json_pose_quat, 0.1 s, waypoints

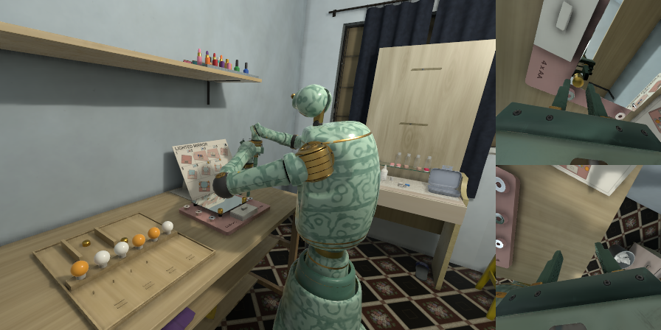R 457 -305 144, 0 -1 -100, 34 -94 1, 62. L 415 -17 79, 1 0 -100, 100 -6 1, 30. Base. Camera 66 972 500, 31 -91 -26, -94 -34 5
{"right": {"position": [0.457, -0.305, 0.144], "rotation": [0.003, 0.985, 0.173, 0.001], "gripper": 0.062}, "left": {"position": [0.415, -0.017, 0.079], "rotation": [0.001, 0.728, 0.686, 0.003], "gripper": 0.030}, "base": [0.000, 0.000, 0.000]}

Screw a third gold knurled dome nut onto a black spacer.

{"right": {"position": [0.458, -0.305, 0.144]}, "left": {"position": [0.416, -0.007, 0.100], "rotation": [0.001, 0.701, 0.713, 0.003]}, "base": [0.000, 0.000, -0.001]}
